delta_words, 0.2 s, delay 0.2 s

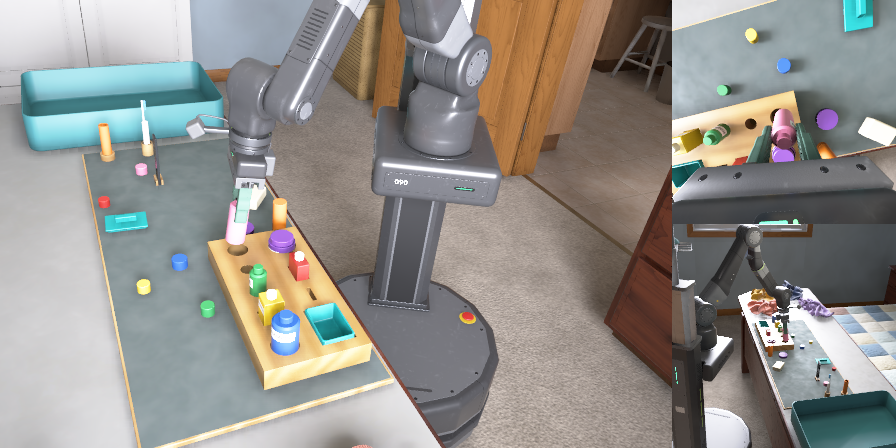R -124 563 880, -13 99 -3, -26 0 97, 32. Base. Camera 1400, 4 55 83, 100 -8 0

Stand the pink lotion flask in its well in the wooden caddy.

R right 4 down 5 near 10 tipaway 0 close 3 B500500500
